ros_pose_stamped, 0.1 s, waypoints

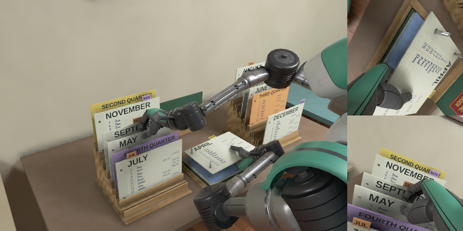R 585 136 225, 42 20 -88, 89 -30 35, 0, tips 15 45 122, 23 59 125, 6 59 125, -10 42 56, -22 42 51. L 450 -197 67, 90 -43 -6, -3 -20 98, 0, tips 15 -39 124, 20 -55 126, 5 -52 124, -12 -49 121, -28 -50 110. Base. Camera -27 659 738, 60 -64 -48, -72 -69 2
right_pose: {position: {x: 0.5849, y: 0.1358, z: 0.2247}, orientation: {x: 0.771, y: 0.589, z: 0.237, w: 0.049}}
right_gripper: {position: 0.0000}
right_thumb: {thumb_x: 0.0149, thumb_y: 0.0455, thumb_z: 0.1223}
right_index: {index_x: 0.0234, index_y: 0.0586, index_z: 0.1248}
right_middle: {middle_x: 0.0057, middle_y: 0.0588, middle_z: 0.1247}
right_ring: {ring_x: -0.0098, ring_y: 0.0420, ring_z: 0.0560}
right_little: {little_x: -0.0218, little_y: 0.0416, little_z: 0.0511}
left_pose: {position: {x: 0.4504, y: -0.1965, z: 0.0671}, orientation: {x: 0.651, y: 0.325, z: 0.421, w: 0.542}}
left_gripper: {position: 0.0000}
left_thumb: {thumb_x: 0.0155, thumb_y: -0.0390, thumb_z: 0.1244}
left_index: {index_x: 0.0203, index_y: -0.0548, index_z: 0.1264}
left_middle: {middle_x: 0.0050, middle_y: -0.0518, middle_z: 0.1240}
left_ring: {ring_x: -0.0120, ring_y: -0.0486, ring_z: 0.1210}
left_little: {little_x: -0.0276, little_y: -0.0497, little_z: 0.1095}
base: {forward: 0.0000, left: 0.0000, turn_left: 0.000}

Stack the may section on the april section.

right_pose: {position: {x: 0.5855, y: 0.1350, z: 0.2552}, orientation: {x: 0.774, y: 0.587, z: 0.232, w: 0.045}}
right_thumb: {thumb_x: 0.0182, thumb_y: 0.0694, thumb_z: 0.1093}
right_index: {index_x: 0.0210, index_y: 0.0442, index_z: 0.1190}
right_middle: {middle_x: 0.0052, middle_y: 0.0454, middle_z: 0.1180}
right_ring: {ring_x: -0.0097, ring_y: 0.0419, ring_z: 0.0558}
right_little: {little_x: -0.0216, little_y: 0.0422, little_z: 0.0505}
left_pose: {position: {x: 0.4517, y: -0.1980, z: 0.0753}, orientation: {x: 0.603, y: 0.369, z: 0.388, w: 0.592}}
left_gripper: {position: 0.0035}
left_thumb: {thumb_x: 0.0154, thumb_y: -0.0363, thumb_z: 0.1247}
left_index: {index_x: 0.0207, index_y: -0.0573, index_z: 0.1268}
left_middle: {middle_x: 0.0050, middle_y: -0.0538, middle_z: 0.1240}
left_ring: {ring_x: -0.0120, ring_y: -0.0507, ring_z: 0.1210}
left_little: {little_x: -0.0276, little_y: -0.0528, little_z: 0.1095}
base: {forward: 0.0001, left: 0.0005, turn_left: 0.000}
